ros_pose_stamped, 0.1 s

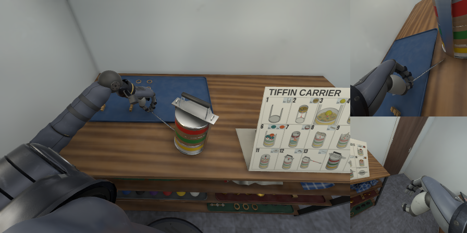R 208 -550 323, 35 -1 -94, 80 -52 30, 26, tips 15 26 124, 24 67 125, 6 67 125, -10 40 66, -21 39 59. L 471 374 55, 3 -4 -100, -95 32 -4, 0, tips 16 -41 123, 23 -54 124, 6 -54 125, -10 -43 56, -22 -42 51. Head 30 49. Camera 118 39 542, 57 33 -75, 50 -87 0
right_pose: {position: {x: 0.2080, y: -0.5498, z: 0.3232}, orientation: {x: 0.859, y: 0.480, z: 0.151, w: 0.092}}
right_gripper: {position: 0.0261}
right_thumb: {thumb_x: 0.0151, thumb_y: 0.0258, thumb_z: 0.1240}
right_index: {index_x: 0.0240, index_y: 0.0667, index_z: 0.1254}
right_middle: {middle_x: 0.0060, middle_y: 0.0671, middle_z: 0.1250}
right_ring: {ring_x: -0.0101, ring_y: 0.0402, ring_z: 0.0661}
right_little: {little_x: -0.0212, little_y: 0.0389, little_z: 0.0592}
left_pose: {position: {x: 0.4706, y: 0.3736, z: 0.0555}, orientation: {x: 0.584, y: -0.811, z: 0.024, w: 0.001}}
left_gripper: {position: 0.0000}
left_thumb: {thumb_x: 0.0156, thumb_y: -0.0414, thumb_z: 0.1227}
left_index: {index_x: 0.0225, index_y: -0.0538, index_z: 0.1242}
left_middle: {middle_x: 0.0058, middle_y: -0.0543, middle_z: 0.1249}
left_ring: {ring_x: -0.0101, ring_y: -0.0432, ring_z: 0.0560}
left_little: {little_x: -0.0219, little_y: -0.0419, little_z: 0.0514}
head: {pan: 0.521, tilt: 0.848}

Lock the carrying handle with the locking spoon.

right_pose: {position: {x: 0.2080, y: -0.5498, z: 0.3231}, orientation: {x: 0.859, y: 0.480, z: 0.151, w: 0.092}}
right_thumb: {thumb_x: 0.0150, thumb_y: 0.0254, thumb_z: 0.1238}
right_index: {index_x: 0.0244, index_y: 0.0662, index_z: 0.1253}
right_middle: {middle_x: 0.0061, middle_y: 0.0668, middle_z: 0.1258}
right_ring: {ring_x: -0.0101, ring_y: 0.0403, ring_z: 0.0660}
right_little: {little_x: -0.0212, little_y: 0.0392, little_z: 0.0590}
left_pose: {position: {x: 0.4707, y: 0.3736, z: 0.0464}, orientation: {x: 0.584, y: -0.812, z: 0.025, w: 0.001}}
left_thumb: {thumb_x: 0.0150, thumb_y: -0.0433, thumb_z: 0.1221}
left_index: {index_x: 0.0230, index_y: -0.0540, index_z: 0.1236}
left_middle: {middle_x: 0.0057, middle_y: -0.0507, middle_z: 0.1230}
left_ring: {ring_x: -0.0103, ring_y: -0.0435, ring_z: 0.0558}
left_little: {little_x: -0.0212, little_y: -0.0410, little_z: 0.0521}
